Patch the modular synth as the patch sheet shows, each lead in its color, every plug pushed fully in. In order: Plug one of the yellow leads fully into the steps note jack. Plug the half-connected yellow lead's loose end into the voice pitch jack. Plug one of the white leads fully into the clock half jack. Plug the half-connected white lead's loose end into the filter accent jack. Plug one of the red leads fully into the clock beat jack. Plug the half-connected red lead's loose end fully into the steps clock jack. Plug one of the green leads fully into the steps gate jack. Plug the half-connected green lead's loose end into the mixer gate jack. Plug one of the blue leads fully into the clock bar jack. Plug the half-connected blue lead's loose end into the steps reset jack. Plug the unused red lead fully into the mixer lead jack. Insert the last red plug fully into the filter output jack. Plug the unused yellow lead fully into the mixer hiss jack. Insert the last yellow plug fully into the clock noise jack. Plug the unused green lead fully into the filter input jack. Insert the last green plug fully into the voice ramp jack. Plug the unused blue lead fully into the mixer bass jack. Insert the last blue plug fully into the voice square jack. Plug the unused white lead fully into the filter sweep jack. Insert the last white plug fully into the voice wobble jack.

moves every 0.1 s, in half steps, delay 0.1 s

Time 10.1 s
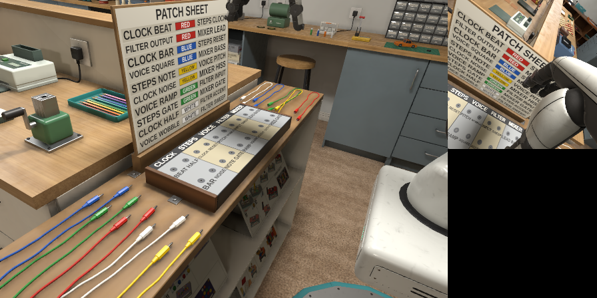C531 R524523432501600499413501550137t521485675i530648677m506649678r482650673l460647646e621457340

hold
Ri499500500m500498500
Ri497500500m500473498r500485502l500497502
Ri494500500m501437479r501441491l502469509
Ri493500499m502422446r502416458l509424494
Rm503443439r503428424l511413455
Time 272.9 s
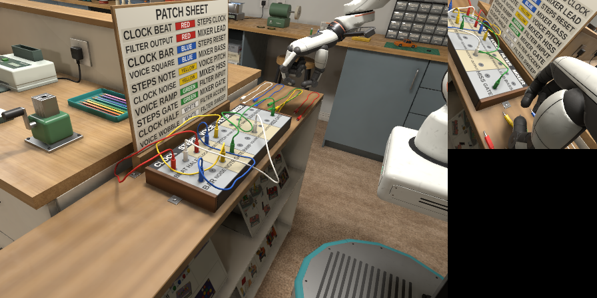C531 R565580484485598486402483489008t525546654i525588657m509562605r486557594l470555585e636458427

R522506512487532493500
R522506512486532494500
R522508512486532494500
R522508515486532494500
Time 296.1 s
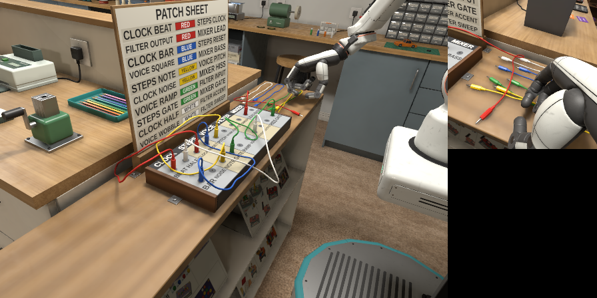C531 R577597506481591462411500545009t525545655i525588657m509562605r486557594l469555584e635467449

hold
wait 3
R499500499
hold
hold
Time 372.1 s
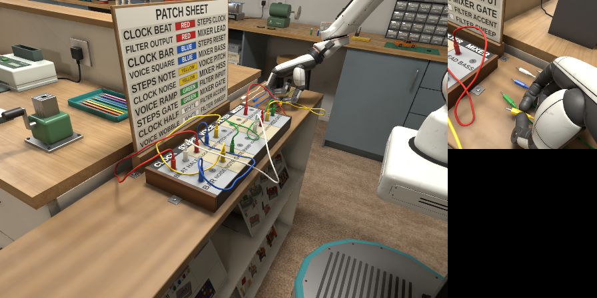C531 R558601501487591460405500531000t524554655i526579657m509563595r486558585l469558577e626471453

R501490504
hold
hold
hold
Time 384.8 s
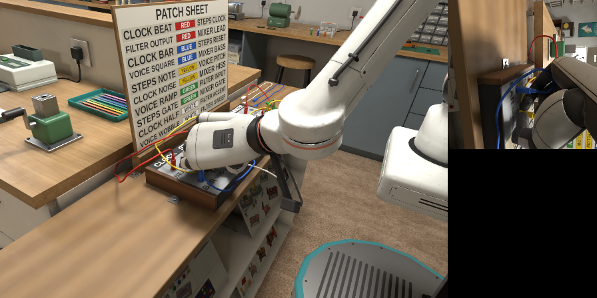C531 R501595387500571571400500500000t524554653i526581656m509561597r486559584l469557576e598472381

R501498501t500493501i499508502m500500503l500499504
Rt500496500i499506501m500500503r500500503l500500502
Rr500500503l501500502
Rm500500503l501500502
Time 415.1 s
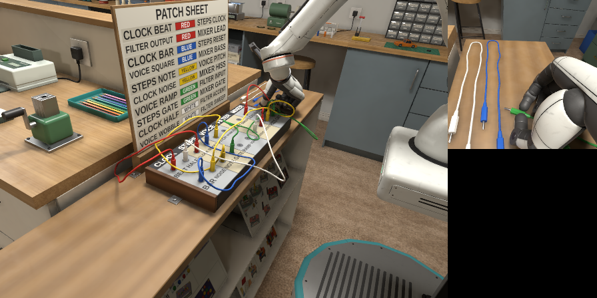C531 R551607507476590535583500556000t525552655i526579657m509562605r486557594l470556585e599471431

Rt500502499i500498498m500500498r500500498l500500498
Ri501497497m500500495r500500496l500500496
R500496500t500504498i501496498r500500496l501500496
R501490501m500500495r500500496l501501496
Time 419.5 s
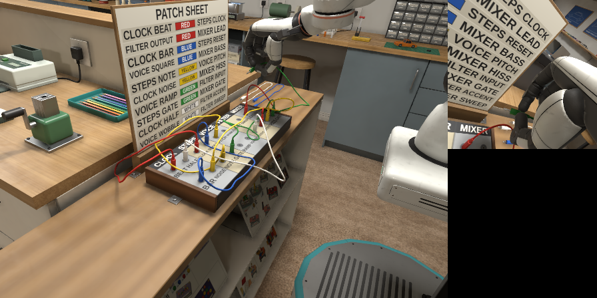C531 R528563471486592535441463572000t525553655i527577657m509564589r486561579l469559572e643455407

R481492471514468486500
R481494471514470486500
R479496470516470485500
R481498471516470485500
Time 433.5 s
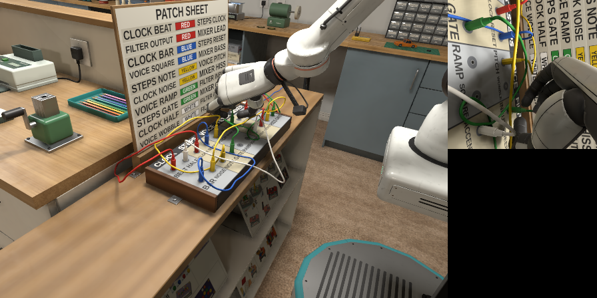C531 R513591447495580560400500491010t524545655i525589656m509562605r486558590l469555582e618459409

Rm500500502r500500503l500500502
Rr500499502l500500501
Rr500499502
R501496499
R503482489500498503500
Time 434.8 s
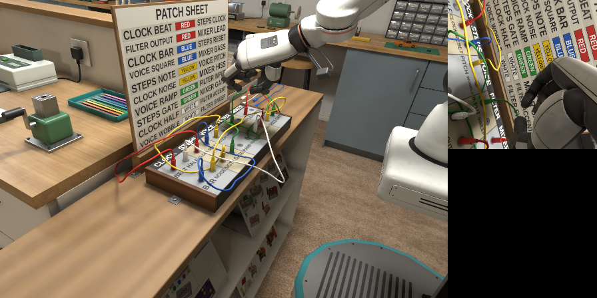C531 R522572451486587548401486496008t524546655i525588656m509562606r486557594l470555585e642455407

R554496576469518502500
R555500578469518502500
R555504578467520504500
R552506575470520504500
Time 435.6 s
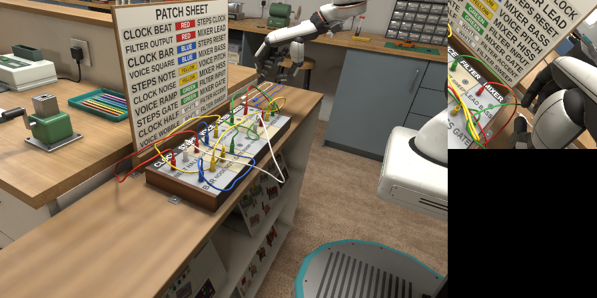C531 R545573481486599503405486529008t524546655i525588656m509562606r486557594l470555585e643455408

R548532565469514505500
R548538565467512506500
R544546560467510504500
R532562547470508501500
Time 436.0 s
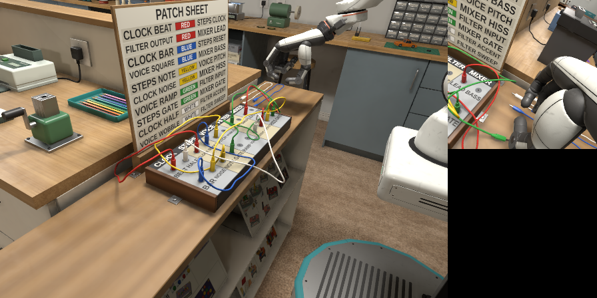C531 R555581493481596479409491541008t524546655i525588656m509562606r486557594l470555585e635457423

R522574534475506499500
R512566519482504498500
R504546507490502498500
R501522499
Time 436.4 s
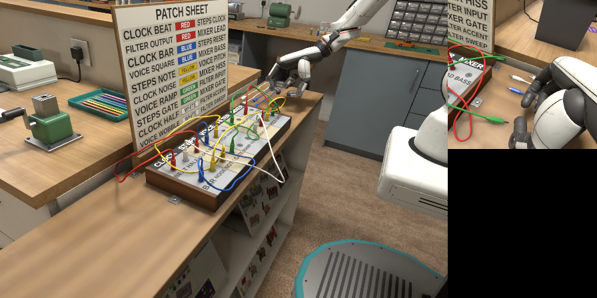C531 R559595499480591462411499545008t524546655i525588656m509562606r486557594l470555585e630465443

R500506497501502499500
hold
hold
hold
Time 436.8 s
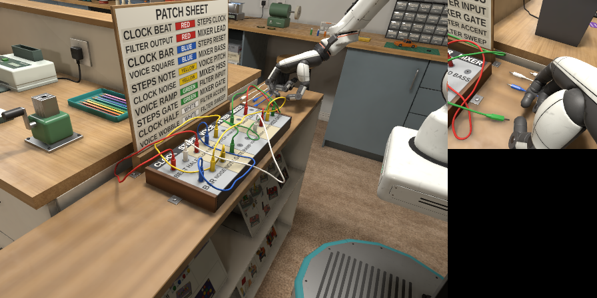C531 R559597499481591463411500546008t524546655i525588656m509562606r486557594l470555585e629466446

hold
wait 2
R495506486501492501500t500498500i499501500
R491514473503482500500
R489518469503478500500t500499500i500501500
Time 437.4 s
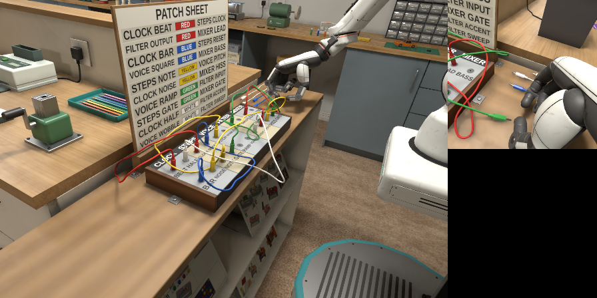C531 R558598497482591462409499542009t524545655i525588657m509562606r486557594l470555585e629466446

R489518469503480500500
R491522473501484501500
R493526479499488501500
R496528487497494500500
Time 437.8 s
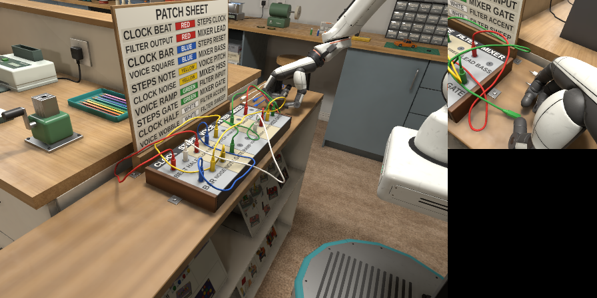C531 R556603491487592462404499528010t524544655i525589657m509562606r486557594l470555585e626468448

R499528493496500499500
R500516497
hold
hold
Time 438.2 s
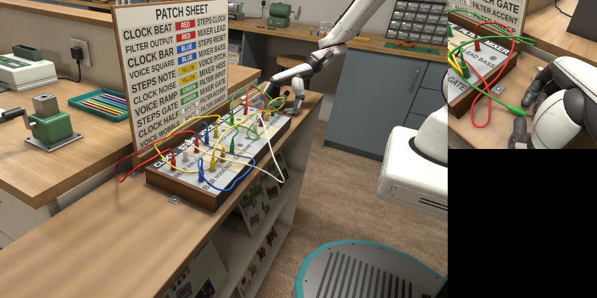C531 R556607490488591460404500527009t525545654i525589656m509562606r486557594l470555585e623470452

Rt499505500i500496500
hold
Ri500495500
Ri501495501
Rt500502501
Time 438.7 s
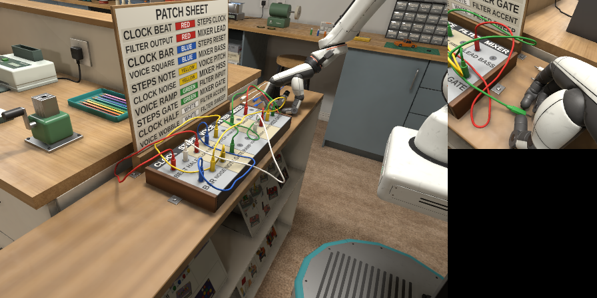C531 R555607490488591460404500528003t525549654i525585656m509561606r486557594l470555585e623470452

Ri501495500
Rt500503501i500495500
Rt499503500i500495500
Rt499499500i499500500
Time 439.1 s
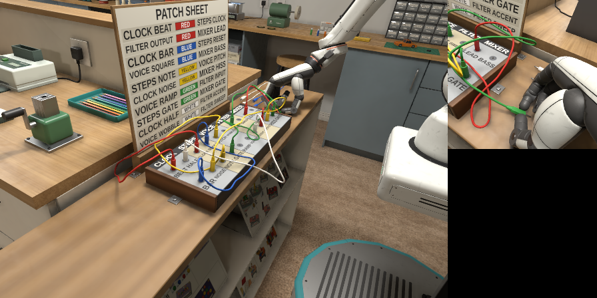C531 R556607490488591460404500528000t525550654i526580657m509561606r486557594l470555585e623470452

Rt499501499i500498498m500500498r500500499l501500499
Rt500502499i501497498m500499495r500500496l501501496
hold
R501496499500498500500t500503499m500500495r500500496l501501496
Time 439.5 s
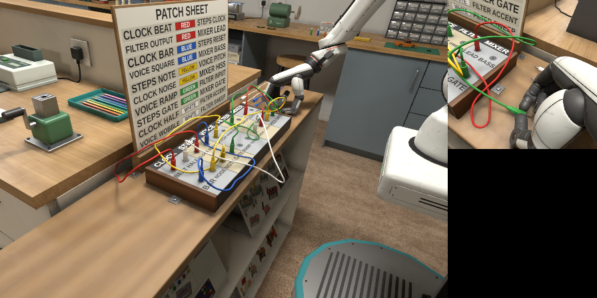C531 R555607490488591460404500528000t525551654i526578656m509561604r486557592l470556583e623470452

R501484501500494500500i500497499m500500495r500500496l501501497
R500480506500490500500r500501496l500501497
R498488510500484500500t500502500i500498500m500500496r500501496l500500497
R497496511500480500500i500498499m500502498r500501498l500500498
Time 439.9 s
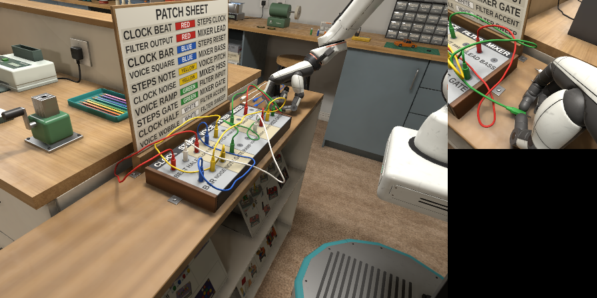C531 R556605490490591459403500523000t525551654i526578657m509561597r486558587l470557579e624470452

R495498513500478500500
R497498511500478500500m500501501
R497500511499480501500t500503499l500500501
R498500513499480501500t500504499i501497499
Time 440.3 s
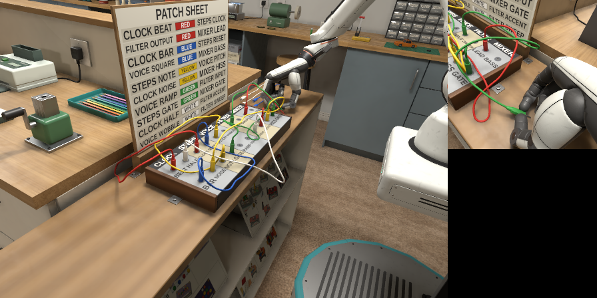C531 R555604493497591458400500507000t525551655i526578657m509563595r486558585l470557577e621474456

R498498513500478500500m500500499l501500500
R498498510500478500500t500504498i501496498m500500498r499501498l501501498
R496498510500480500500i500495498m500501497
R497498511500480500500r500501497l500501498
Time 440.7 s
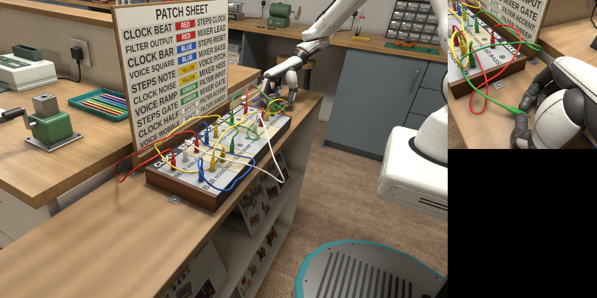C531 R555604496504591458400500491000t525552655i527578657m509562595r486559585l470557577e618479461

R497498511500478500500t500503499i500496498r500501498
R498500510500478500500i501496498m500500499
R497500508500480500500t501504499
R497498508500480500500
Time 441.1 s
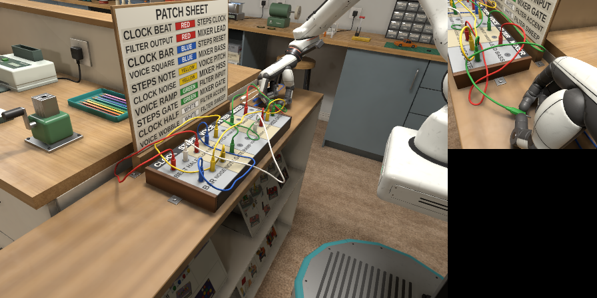C531 R554604499511591460404500472000t525551655i526578657m509563593r486560582l469558575e614485466

R497498511500478500500m500500499l501500499
R497498511499478499500
R498498510499480499500
R498498510500480500500t500504498
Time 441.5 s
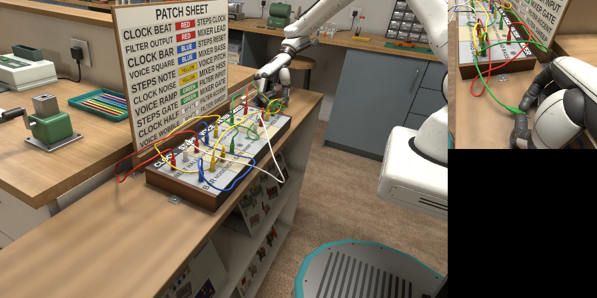C531 R554604501517591461409500459000t525552655i526578657m509563592r486560582l470558574e611490469

R498500510500480500500
R498506507500484500500t499503499i500497499m500500502r500500501l500500501
R499514504500490500500m500499503r500500502l500499502
R500516500t500503499m500499503r500499503
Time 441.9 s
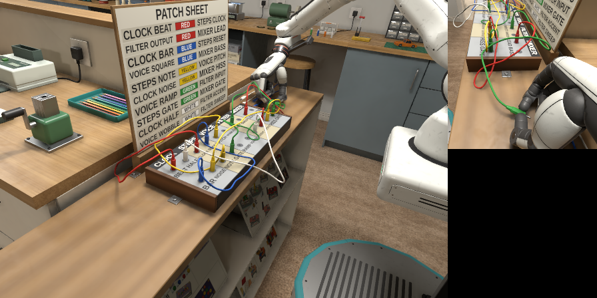C531 R553605504522591464416500446000t525552655i526578657m509563592r486560582l470558574e608495472

Rm500499503l501499502
hold
hold
hold
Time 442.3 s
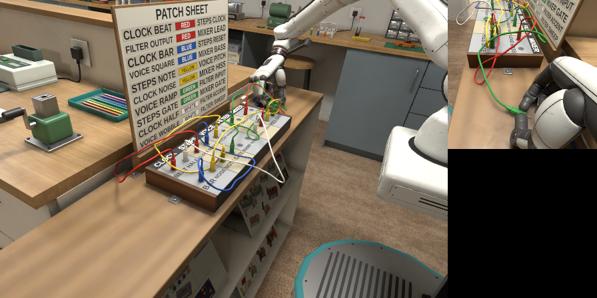C531 R553607504523591465417500444000t525552655i526578657m509562596r486559585l470557577e607497472

Ri501496498m500501500
Rm500501499r500501499l500500499
Rt500504498m500501498r500501498l500501499
Rm500501497l500501498
Rt500503499i500497499m500500499
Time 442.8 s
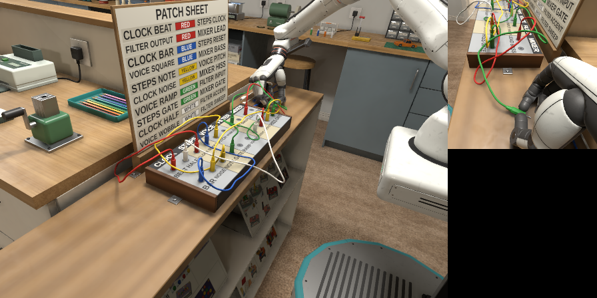C531 R553607504523591465417500444000t525552655i526578657m509563594r486559584l469558576e607497472

Rt500501500i500499500m500500501r500500501l500499500
Rt500499500i500501500l500499501
Rt500498500i500502500
Rt500497500i500502500
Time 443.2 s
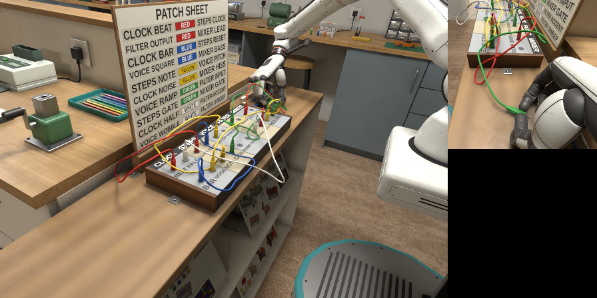C531 R553607504523591465417500444000t525551655i526579657m509563594r486559584l469557576e607497472

Rt500497500i500503500
Rt500493501i499509500m500499502r500499502l501500502
Rt499488502i498513499m500500503r500498504l501499505
Rt499488502i498513499m499499508r500498507l501499506
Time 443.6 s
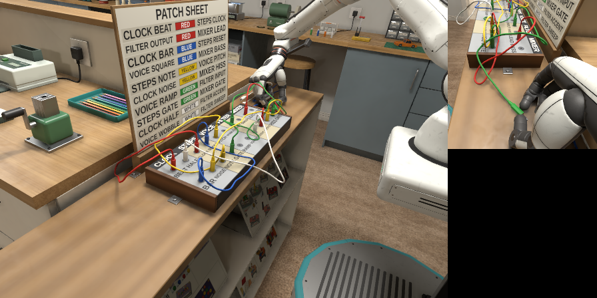C531 R553607504523591465417500445008t526546654i525587656m509562596r486558586l469557578e607497472

Rt498490502i498509500m499500508r500499506l501499505
Rt498493501i500500501r500500503
Rt498495500i500496500m500500503r500500503l500500502
Rt499501500i500498500m500500502
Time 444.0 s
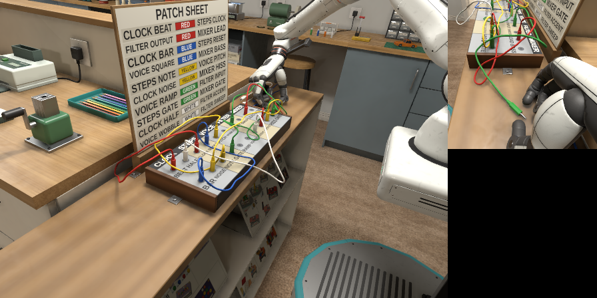C531 R553607504523591465417500445019t525538655i524594656m509562604r486557592l470556583e607497472

Rt500504500
Rt500507499i500499499m500500499r500500498l501500499
R500496497t500507499i500497499m500500495r500500496l501501496
R500480497503498500500
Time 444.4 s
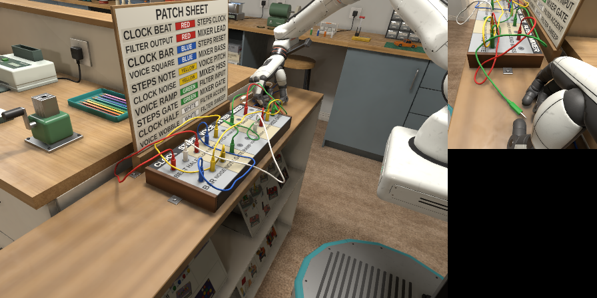C531 R553607504523591465417500445012t524543654i525591656m509562603r486557592l470556583e607497472

R501460499506500503500t500502500m500500495r500500496l501501496
R503442497507504504500i500499500m500500496r500500496l500501497
R504438496507508504500t500500501i500498501m500500506r499500504l500499505
R503458497501520501500t500498500i500499500m500500506l500498505
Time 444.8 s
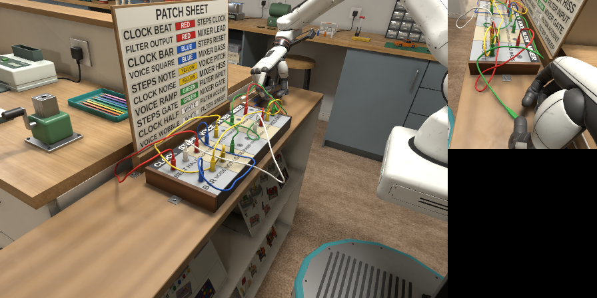C531 R553598504521592468416500446009t524546654i525589655m509562598r486557587l470557579e609491469

R504482499496532501500t500501499i500497499m500500502r500501501l500499501
R507496499493536501500t500499500i500499500m500501502r500500502l500500501
R506496497494536500500t500503500i500498500m500501500r500500499l500500499
R504496496494536500500t500500501i500500501m500500503r500500503l501500503
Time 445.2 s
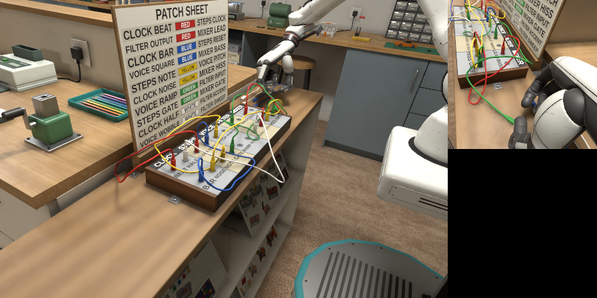C531 R554594504512592462406499467008t524545654i525588656m509562603r486557592l469556583e614484465

R506496497494536500500t500501500i500499500m500500501r500500501l501500501
R506496497496534498500t500499501i500500501m500500502
R503496497499520499500
hold
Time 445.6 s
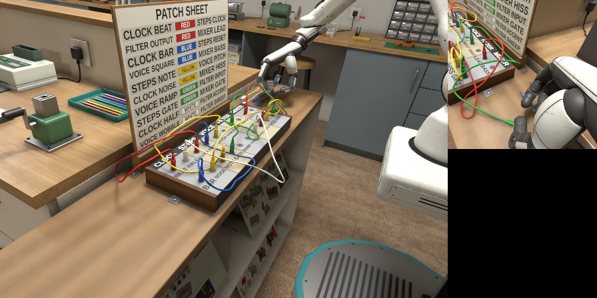C531 R554593503503590456400499492008t524546654i525588657m509562605r486557593l470556584e619479462

R501498499500500500500
hold
hold
R500498497500506500500
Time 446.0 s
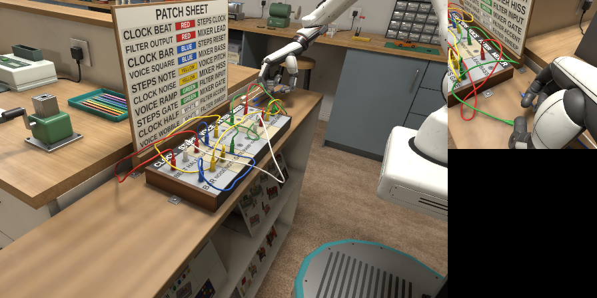C531 R554593503502590456400499493008t524546655i525588657m509562605r486557593l470556584e620478461

R501498496499514499500
R504496496496524499500
R506494494496532499500
R506494494494536497500
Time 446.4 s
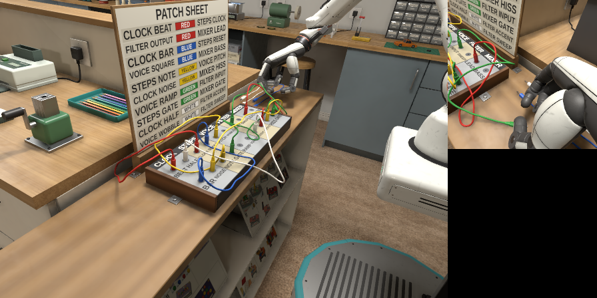C531 R554593502497589454400501507008t524546655i525588657m509562605r486557593l470556584e621476459

R506496494494536497500
R506496494496536499500
R506494494497534497500
R506494494496534496500
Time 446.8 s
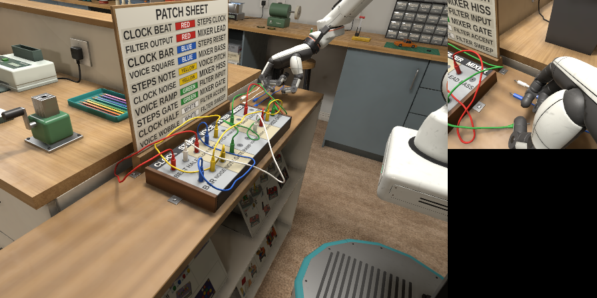C531 R554592501486587452406504535008t524546655i525588657m509562605r486557593l470556584e625471453

R506494494496536496500
R506494492497536497500
R504494493499536496500
R504494493499536496500
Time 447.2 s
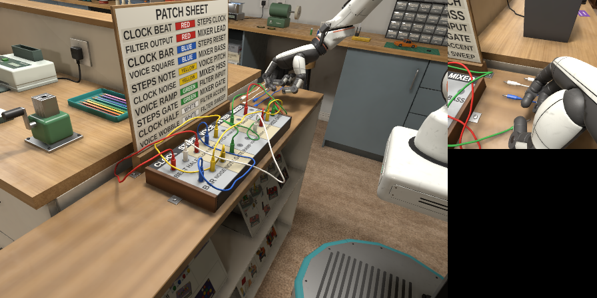C531 R555591500474586456422508562008t524546655i525588657m509562605r486557593l470556584e629464443

R504494490499534496500
R504494490499534496500
R504494490499536496500
R504494490499536496500
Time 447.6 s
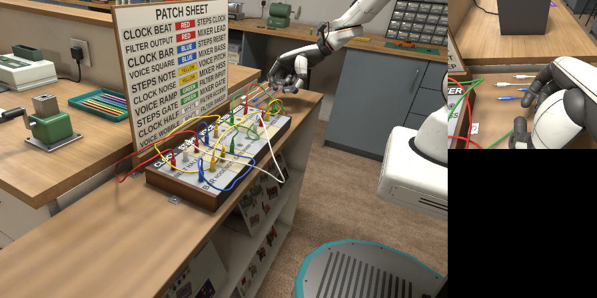C531 R555590499466586462439511579008t524546655i525588657m509562605r486557593l470556584e631461436

R504494490499536496500
R503494492500536497500
R504494490501536496500
R503494489501534496500
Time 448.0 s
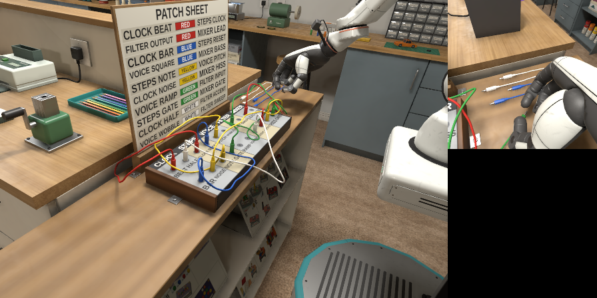C531 R556589498458586472464513592008t524546655i525588657m509562605r486557593l470556584e634458425

R503494489500536497500
R503494489500536497500
R503494489500536497500
R500494489501536499500
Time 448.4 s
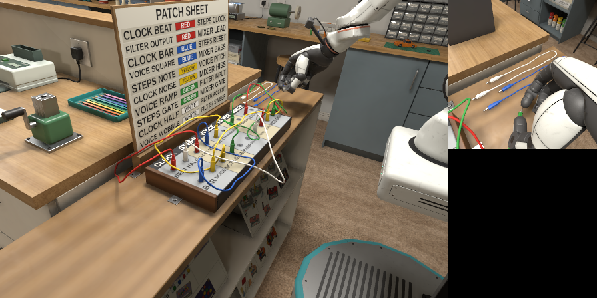C531 R556588497454587484492513599008t524546655i525588657m509562605r486557593l470556584e637456417

R500494489501534499500
R502496487500534497500
R502498487499536499500
R500496489500536500500
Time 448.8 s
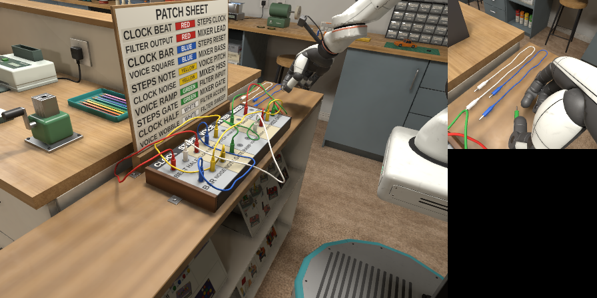C531 R557587495452588498520513597008t524546655i525588657m509562605r486557593l470556584e639456412

R499494490501534499500
R499494490500534497500
R499496490499534499500
R499498490499534499500
